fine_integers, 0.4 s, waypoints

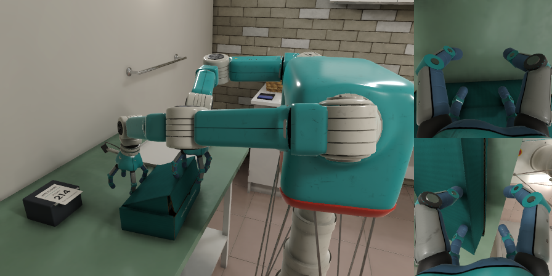R 380 17 149, 11 0 -99, -66 75 -8, 79, tips 0 -46 123, 47 0 123, 0 46 123, -47 0 123. L 599 4 73, 19 -8 -98, 64 -74 19, 80, tips 0 46 123, 46 0 123, 0 -47 123, -47 0 123. Base. Camera 184 787 605, 17 -90 -40, -98 -20 2
37955,1656,14879,-10772,28397,-670,7908,0,-4605,12283,4667,0,12315,0,4642,12305,-4683,0,12283,59920,419,7282,27951,10516,2246,7972,0,4643,12315,4643,0,12322,0,-4669,12272,-4675,0,12324,0,0,0

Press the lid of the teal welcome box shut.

37464,1557,12379,-10797,28415,-679,7961,0,-4627,12284,4701,0,12316,0,4677,12306,-4662,0,12298,59878,361,7321,27902,10558,2287,8048,0,4618,12309,4643,0,12303,0,-4686,12266,-4767,0,12401,13,-1,0
